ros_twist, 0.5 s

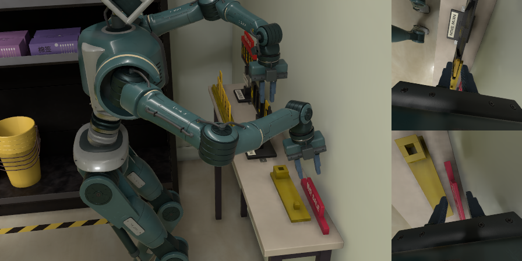R 554 -287 878, 24 -1 -97, 97 -5 24, 41. L 473 -77 1026, 1 1 -100, 100 0 1, 21. Base. Camera 112 -1372 1674, 9 86 -50, 99 -12 -3

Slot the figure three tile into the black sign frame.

right_twist: {linear: {x: 0.000, y: 0.000, z: 0.000}, angular: {x: 0.00, y: 0.00, z: 0.00}}
right_gripper: {position: 0.041}
left_twist: {linear: {x: -0.072, y: 0.182, z: 0.030}, angular: {x: -0.01, y: 0.02, z: -0.97}}
left_gripper: {position: 0.021}
cmd_vel: {linear: {x: 0.000, y: 0.000}, angular: {z: 0.000}}
